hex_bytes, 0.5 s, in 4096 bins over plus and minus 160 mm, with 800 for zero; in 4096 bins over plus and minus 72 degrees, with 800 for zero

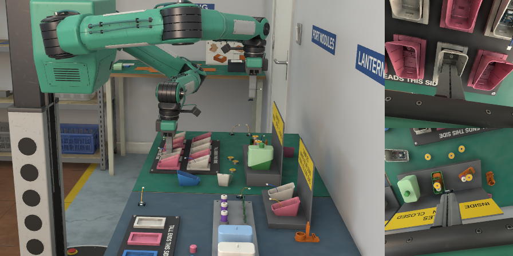R 197 334 1624, 0 100 1, 6 -1 100, 1. L -73 547 1650, 0 100 1, -6 1 -100, 0. Base. Camera 1382, 0 27 96, 100 -1 0

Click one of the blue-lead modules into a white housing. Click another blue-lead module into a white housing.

800800800800800800FFF80B7FB824800800800FFF800800800
